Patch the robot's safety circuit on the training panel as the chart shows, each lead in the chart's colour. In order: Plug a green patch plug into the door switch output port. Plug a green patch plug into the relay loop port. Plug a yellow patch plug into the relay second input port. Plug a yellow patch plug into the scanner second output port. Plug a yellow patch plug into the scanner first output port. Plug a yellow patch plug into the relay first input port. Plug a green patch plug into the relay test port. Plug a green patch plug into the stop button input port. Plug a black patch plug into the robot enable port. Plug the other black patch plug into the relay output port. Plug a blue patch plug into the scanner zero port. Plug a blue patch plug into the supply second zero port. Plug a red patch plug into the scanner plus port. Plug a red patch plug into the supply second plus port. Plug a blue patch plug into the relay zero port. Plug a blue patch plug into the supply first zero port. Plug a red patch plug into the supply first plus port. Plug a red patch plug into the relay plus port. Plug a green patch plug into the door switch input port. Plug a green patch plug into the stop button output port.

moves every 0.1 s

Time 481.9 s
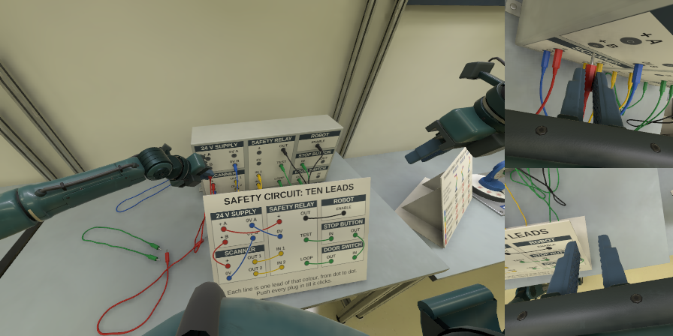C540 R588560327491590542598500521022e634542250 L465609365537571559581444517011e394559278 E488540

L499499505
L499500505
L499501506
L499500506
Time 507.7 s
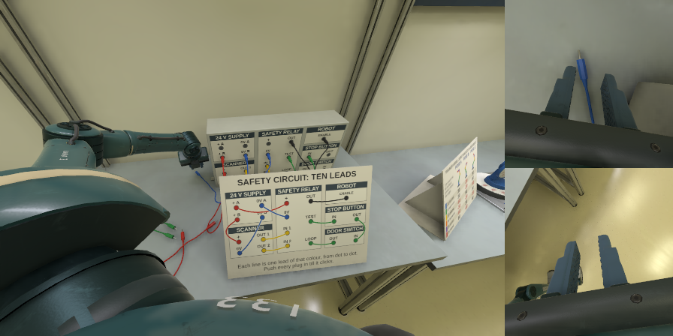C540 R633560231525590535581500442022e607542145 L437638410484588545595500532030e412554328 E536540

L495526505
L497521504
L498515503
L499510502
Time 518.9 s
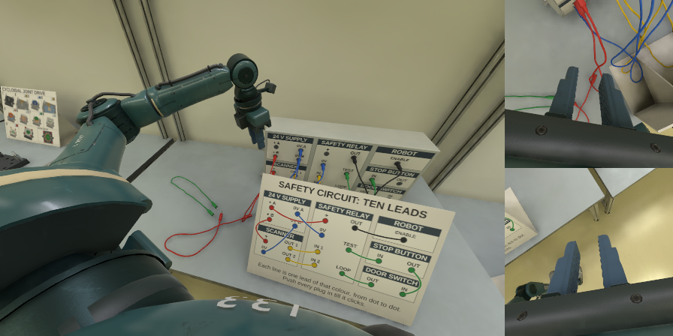C540 R633560231525590535581500442022e606542144 L506581370520597511552499415025e429546338 E536540

B504486546
B505483554
B505483552
B504487540
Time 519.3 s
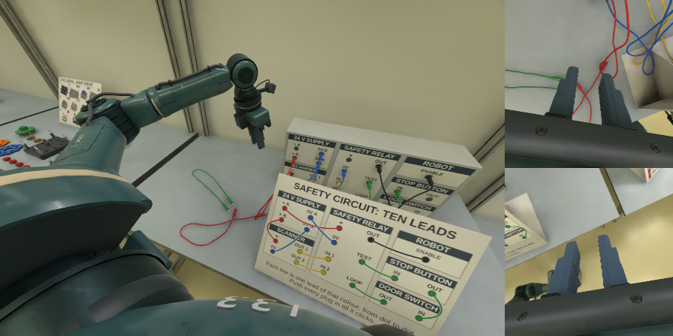C540 R633560231525590535581500442022e605542143 L506581370519597511552499415025e429546339 E536540

B502493522
B501496513
B500493521
B500488539
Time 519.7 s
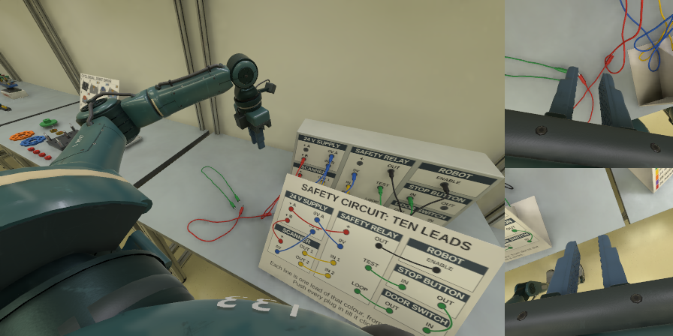C540 R633560231525590535581500442022e605542143 L506581370520597511552499415025e429546339 E536540

B501483552
B502482555
B501484547
B500490531
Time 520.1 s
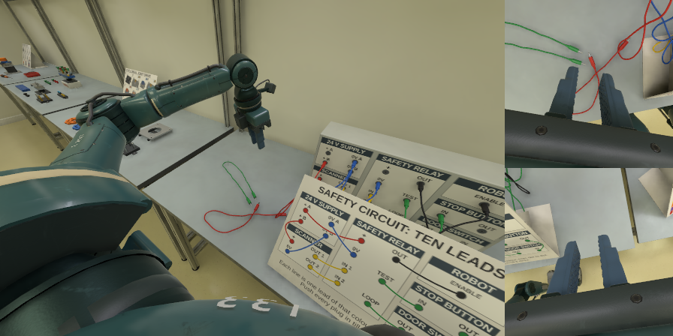C540 R633560231525590535581500442022e605542144 L506581370519597511552499415025e428546339 E536540

hold
hold
hold
hold
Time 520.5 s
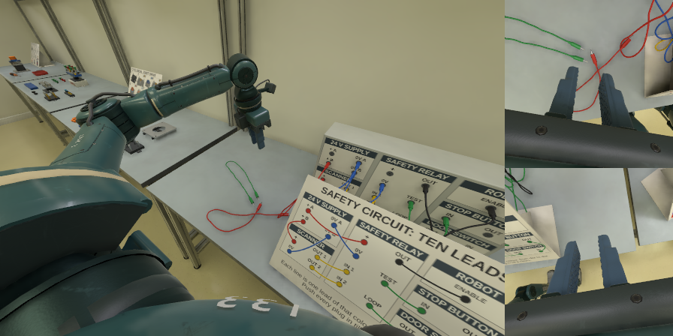C540 R633560231525590535581500442022e607542145 L506581370519597511552499415025e428546337 E536540

hold
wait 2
E487500
E461500
E428500
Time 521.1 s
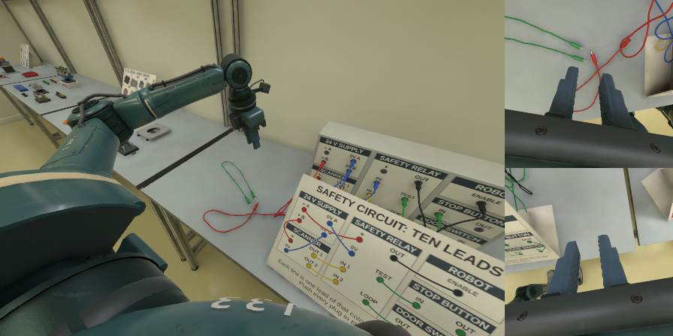C540 R632560238524590536584500446022e611542150 L499581370519597512557499418025e422546333 E533540

E405500
E399500
E415500
E446500
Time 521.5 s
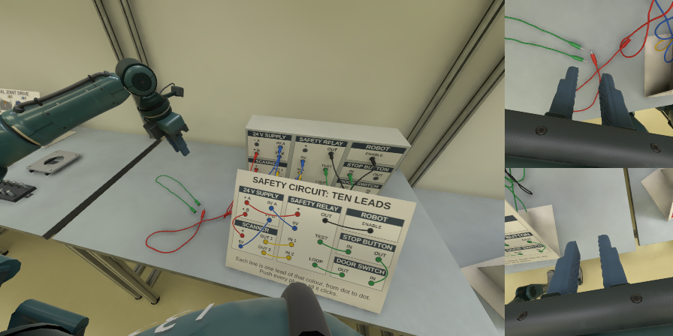C540 R619560287508590542599500483022e633542199 L444581358513597519584499446025e388546294 E510540

hold
hold
hold
hold
hold
